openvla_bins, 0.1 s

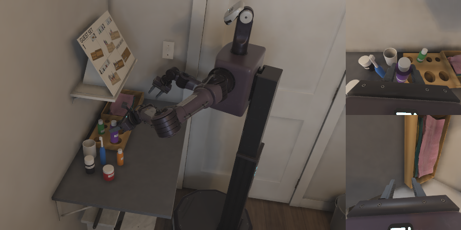R -120 -132 1995, -57 53 63, -81 -50 -31, 45. L -298 64 1608, -81 35 47, 24 -54 81, 39. Base. Camera 1160, 7 -82 -57

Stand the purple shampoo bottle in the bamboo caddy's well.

128 128 128 128 128 128 104 120 127 137 128 129 128 83 128 128 128
